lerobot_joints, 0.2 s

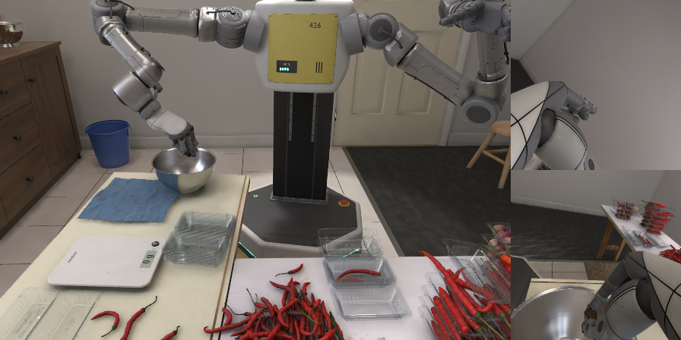R joints 58 90 -75 126 125 -44 -37, 425 -293 132, -31 12 -94, 34 94 1, 6, tips 16 35 134, 17 66 136, 7 48 70, -11 45 62. L joints 12 54 46 140 -127 83 -69, 493 383 501, 84 -54 -10, -54 -84 4, 104, tips 9 10 133, 25 -112 135, 6 -113 135, -11 -113 131. Torso joints 492. Camera 1417 98 582, -88 -17 -44, -19 98 -1
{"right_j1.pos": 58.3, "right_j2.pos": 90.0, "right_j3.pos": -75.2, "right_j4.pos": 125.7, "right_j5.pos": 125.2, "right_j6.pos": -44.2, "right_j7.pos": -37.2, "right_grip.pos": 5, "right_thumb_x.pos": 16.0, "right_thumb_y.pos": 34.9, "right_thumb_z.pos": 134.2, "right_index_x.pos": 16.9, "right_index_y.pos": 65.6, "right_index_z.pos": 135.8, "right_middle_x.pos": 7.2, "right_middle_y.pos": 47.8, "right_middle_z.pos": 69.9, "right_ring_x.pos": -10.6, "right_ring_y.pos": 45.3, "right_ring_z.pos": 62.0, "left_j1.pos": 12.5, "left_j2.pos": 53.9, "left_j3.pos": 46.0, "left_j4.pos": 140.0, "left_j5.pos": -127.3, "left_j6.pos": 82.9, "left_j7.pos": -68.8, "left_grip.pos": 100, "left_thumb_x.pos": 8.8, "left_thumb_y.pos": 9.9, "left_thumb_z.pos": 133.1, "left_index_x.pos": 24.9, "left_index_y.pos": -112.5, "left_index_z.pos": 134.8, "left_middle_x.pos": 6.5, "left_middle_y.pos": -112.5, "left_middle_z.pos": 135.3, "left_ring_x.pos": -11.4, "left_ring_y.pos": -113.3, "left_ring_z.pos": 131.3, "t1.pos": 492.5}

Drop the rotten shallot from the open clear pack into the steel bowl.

{"right_j1.pos": 54.5, "right_j2.pos": 89.0, "right_j3.pos": -75.8, "right_j4.pos": 122.4, "right_j5.pos": 126.5, "right_j6.pos": -44.8, "right_j7.pos": -41.9, "right_grip.pos": 0, "right_thumb_x.pos": 16.9, "right_thumb_y.pos": 42.5, "right_thumb_z.pos": 132.3, "right_index_x.pos": 17.9, "right_index_y.pos": 59.6, "right_index_z.pos": 133.8, "right_middle_x.pos": 7.2, "right_middle_y.pos": 47.7, "right_middle_z.pos": 69.8, "right_ring_x.pos": -10.6, "right_ring_y.pos": 45.3, "right_ring_z.pos": 62.0, "left_j1.pos": 12.5, "left_j2.pos": 53.9, "left_j3.pos": 45.9, "left_j4.pos": 140.0, "left_j5.pos": -127.3, "left_j6.pos": 83.0, "left_j7.pos": -68.8, "left_grip.pos": 100, "left_thumb_x.pos": 8.8, "left_thumb_y.pos": 9.9, "left_thumb_z.pos": 133.1, "left_index_x.pos": 24.9, "left_index_y.pos": -112.5, "left_index_z.pos": 134.8, "left_middle_x.pos": 6.5, "left_middle_y.pos": -112.5, "left_middle_z.pos": 135.3, "left_ring_x.pos": -11.4, "left_ring_y.pos": -113.3, "left_ring_z.pos": 131.3, "t1.pos": 492.4}
